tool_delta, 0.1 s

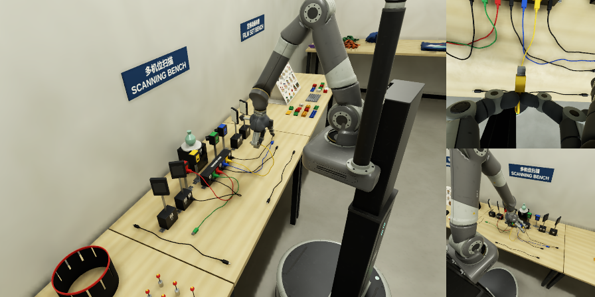R 122 740 1214, -3 100 7, 44 -5 90, 0, tips 0 -14 158, 30 117 164, 0 8 160, -30 116 163. Base. Camera 956, -4 52 85, 100 8 0

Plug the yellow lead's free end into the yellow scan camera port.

R525454507501500500500t500503498i500501499m500495497r500500500 B500500500
